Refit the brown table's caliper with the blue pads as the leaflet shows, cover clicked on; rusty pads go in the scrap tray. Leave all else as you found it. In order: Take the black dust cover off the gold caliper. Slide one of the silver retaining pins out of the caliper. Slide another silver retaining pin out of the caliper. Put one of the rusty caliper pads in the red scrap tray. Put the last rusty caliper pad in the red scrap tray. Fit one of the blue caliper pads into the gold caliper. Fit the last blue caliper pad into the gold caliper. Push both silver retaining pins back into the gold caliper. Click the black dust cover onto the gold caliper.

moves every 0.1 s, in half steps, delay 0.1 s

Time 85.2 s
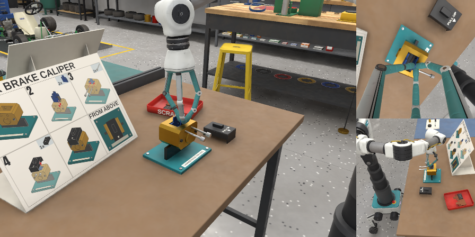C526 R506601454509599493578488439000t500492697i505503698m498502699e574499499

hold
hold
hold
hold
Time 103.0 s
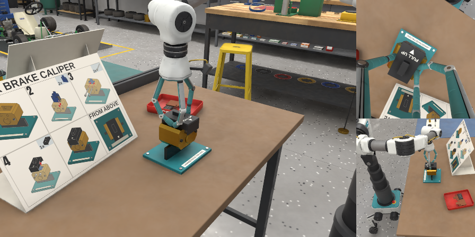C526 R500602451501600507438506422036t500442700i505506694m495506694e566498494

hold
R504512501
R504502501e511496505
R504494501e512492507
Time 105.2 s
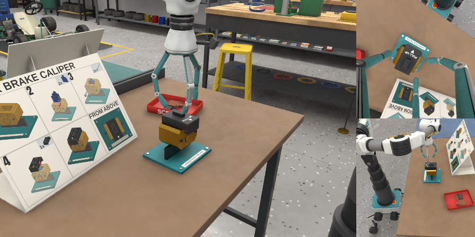C526 R503584449500600500438500422097t500423700i537523699m462523699e574491497

R533400475t500487500i520511500m481511500
R520438483t500494500
Rt500501500m496502500
R504488495t500504500
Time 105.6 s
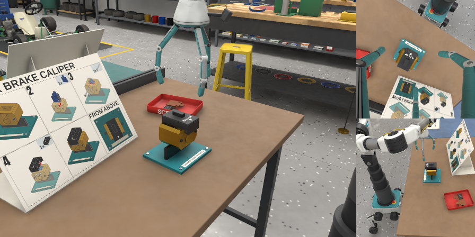C526 R508569445499600500438500422143t500409699i562536700m439536700e579483497

Rt500504500
Rt500504500
Rt500504500
Rt500504500
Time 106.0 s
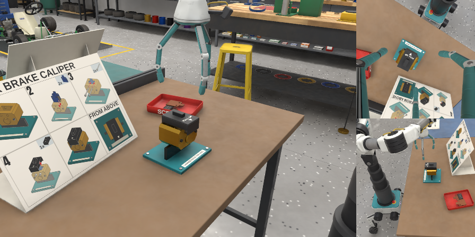C526 R509568445500600500438500422140t500415699i562536700m438536699e579482497

Rt500504500
Rt500504500
Rt500504500
Rt500504500
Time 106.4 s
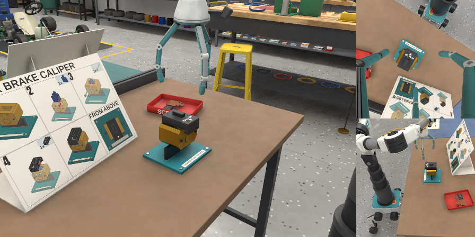C526 R509568445500600500438500422137t500420699i562536700m438536699e579482497

Rt500504500
Rt500504500
Rt500504500
Rt500503500
done
